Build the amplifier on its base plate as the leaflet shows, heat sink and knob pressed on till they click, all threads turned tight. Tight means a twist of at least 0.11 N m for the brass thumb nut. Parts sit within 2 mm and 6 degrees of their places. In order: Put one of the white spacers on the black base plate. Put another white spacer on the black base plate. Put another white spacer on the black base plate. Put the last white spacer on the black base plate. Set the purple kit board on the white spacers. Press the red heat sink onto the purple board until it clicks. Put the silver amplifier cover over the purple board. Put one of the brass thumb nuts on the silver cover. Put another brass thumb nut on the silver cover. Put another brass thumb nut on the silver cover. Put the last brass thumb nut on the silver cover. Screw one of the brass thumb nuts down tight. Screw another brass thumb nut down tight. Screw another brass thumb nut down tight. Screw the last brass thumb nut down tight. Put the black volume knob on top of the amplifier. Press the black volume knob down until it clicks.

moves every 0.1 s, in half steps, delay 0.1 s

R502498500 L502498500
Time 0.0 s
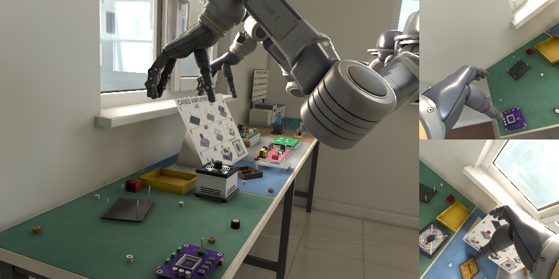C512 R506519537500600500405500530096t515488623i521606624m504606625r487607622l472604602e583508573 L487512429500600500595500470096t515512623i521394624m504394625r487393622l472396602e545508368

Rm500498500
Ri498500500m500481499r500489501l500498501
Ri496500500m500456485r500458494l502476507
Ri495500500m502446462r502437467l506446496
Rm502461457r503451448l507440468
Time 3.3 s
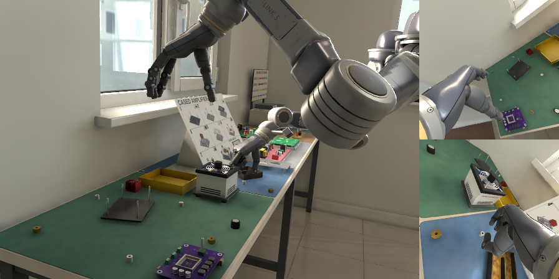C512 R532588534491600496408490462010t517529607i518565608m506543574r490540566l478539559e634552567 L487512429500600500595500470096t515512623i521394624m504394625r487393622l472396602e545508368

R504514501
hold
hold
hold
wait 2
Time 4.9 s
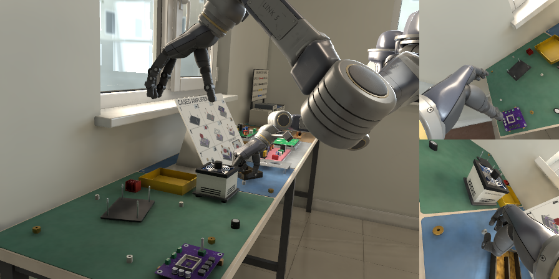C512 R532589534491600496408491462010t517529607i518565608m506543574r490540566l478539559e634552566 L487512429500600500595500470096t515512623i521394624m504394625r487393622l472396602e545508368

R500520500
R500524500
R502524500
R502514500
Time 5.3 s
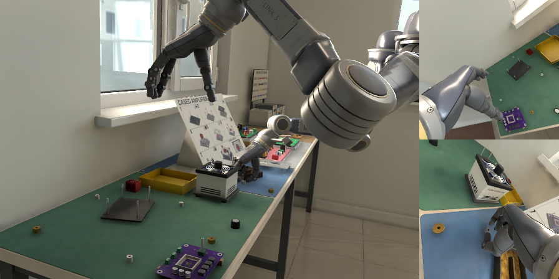C512 R532594534491600496408491462010t517529607i518565608m506543574r490540566l478539559e634553565 L487512429500600500595500470096t515512623i521394624m504394625r487393622l472396602e545508368

hold
R502500500
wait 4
R502502500
hold
hold
Rt500504500i500496500
Rt500505500i500495500
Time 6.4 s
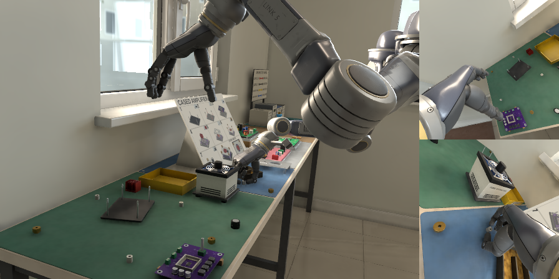C512 R532595534491600497408491462010t517529606i518565608m506543574r490540566l478539559e635554564 L487512429500600500595500470096t515512623i521394624m504394625r487393622l472396602e545508368

Ri500495500
Ri501495500
Ri501495500
Rt500501500i501495500
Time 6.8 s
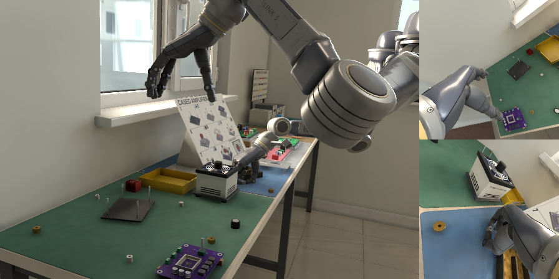C512 R532595534491600497408491462002t517534606i518558608m507543574r490540566l478539559e635554564 L487512429500600500595500470096t515512623i521394624m504394625r487393622l472396602e545508368

Rt500499500i500499499
Rt501502498i500498497m500500497r500500498l501500498
Rt501504498i501496497r500500497
Rt501504498m500500497r500500497l501500497
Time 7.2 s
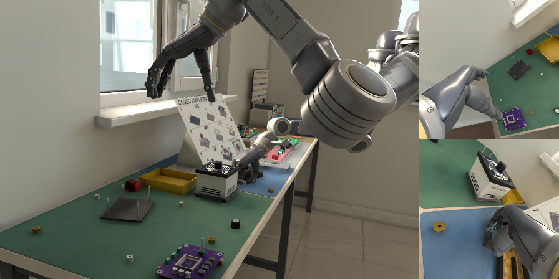C512 R532595534491600496408491462002t517534606i519557607m507543574r490540565l479539559e635554564 L487512429500600500595500470096t515512623i521394624m504394625r487393622l472396602e545508368

Rt501505498i501494498m500500497r500500497
Rt500505498m500500497r500500497l501500497
Rm500500497r500500497
R500494500m500500497r500500497l500500498
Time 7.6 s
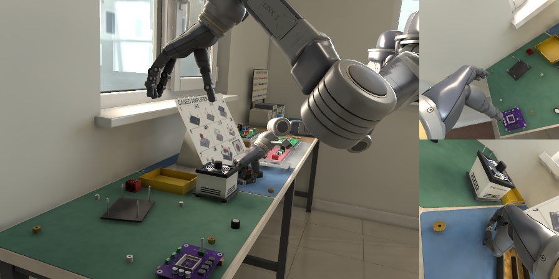C512 R532595534491600496408491462000t518535605i519556607m507543569r490540561l479539556e635554564 L487512429500600500595500470096t515512623i521394624m504394625r487393622l472396602e545508368

R498478500m500500497r500501497l500500498
R496456499e486486520
R488430498500502502500m500500497r500501498l500501498e474476529
R480410496500506502500
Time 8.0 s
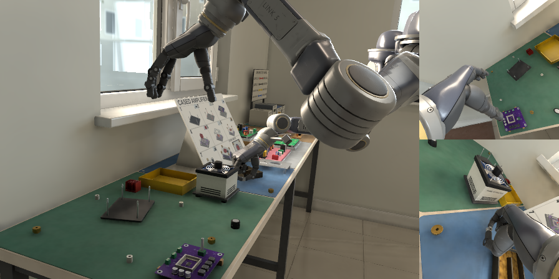C512 R531588534491600496408490462000t518535606i519556608m507543565r490541558l479539553e632551568 L487512429500600500595500470096t515512623i521394624m504394625r487393622l472396602e545508368

R474400497500506500500
R470398496500506500500m500501499r499501499l500501499
R470400496500506500500e436448534
R472406496500506500500e439444530
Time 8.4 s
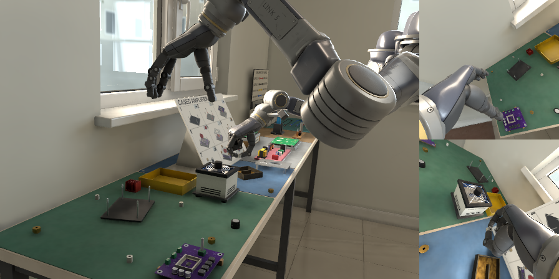C512 R524566533491600497406490467001t517535606i519556608m507544563r490542556l478541551e619542575 L487512429500600500595500470096t515512623i521394624m504394625r487393622l472396602e545508368

R478424498500506500500
R484446497
R494472499
R500492500
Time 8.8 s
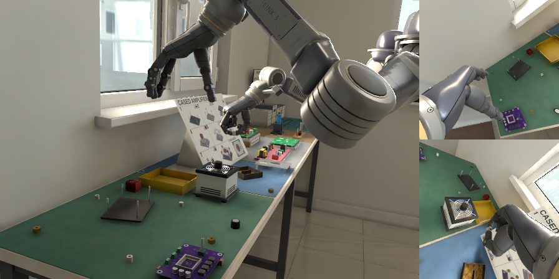C512 R520552532491600497405490470001t517535606i519556608m507544563r490542556l478541551e611535578 L487512429500600500595500470096t515512623i521394624m504394625r487393622l472396602e545508368

R502498500
hold
B501501501
B505507507
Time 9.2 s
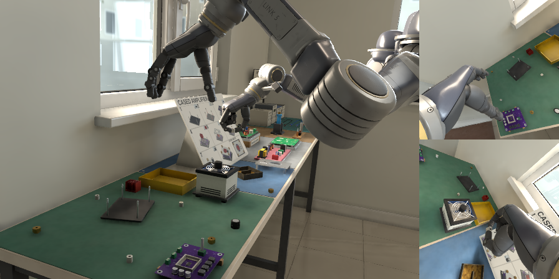C512 R519551532491600497405490470001t517535606i519556608m507544563r490542556l478541551e610534578 L487512429500600500595500470096t515512623i521394624m504394625r487393622l472396602e545508368

B512517519
B520529532
B526539542
B530546548
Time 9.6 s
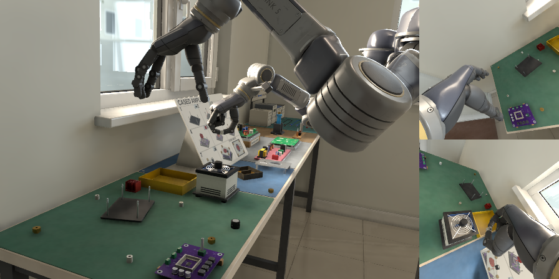C512 R503551513491599496408490461001t517535606i519556608m507544563r490542556l478541551e588534566 L479512408500600499598500479096t515512623i521394624m504394625r487393622l472396602e543508351

B531548550
L508496500 B529545549
B526540544
B521532535
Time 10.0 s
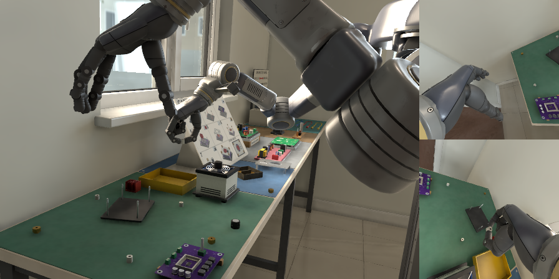C512 R478551475492600495415491448001t517535606i519556608m507544563r490542556l478541551e555534542 L470513367500600500600500494096t515512623i521394624m504394625r487393622l472396602e542508322

B514521523
hold
hold
hold
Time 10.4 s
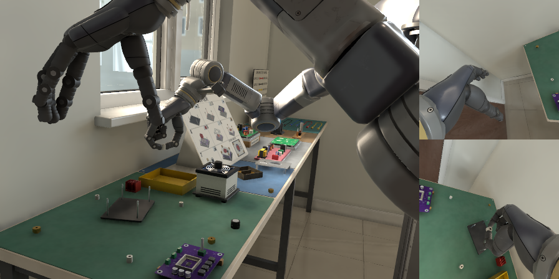C512 R472551465492600495417491444001t517535606i519556608m507544563r490542556l478541551e548535535 L470513357500600500600500498096t515512623i521394624m504394625r487393622l472396602e543508315

hold
hold
hold
hold
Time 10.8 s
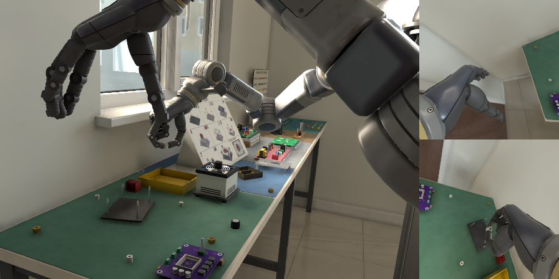C512 R472551466492600495417490444001t517535606i519556608m507544563r490542556l478541551e547534535 L470513357500600500600500498096t515512623i521394624m504394625r487393622l472396602e543508315

hold
hold
hold
R491506496500506500500
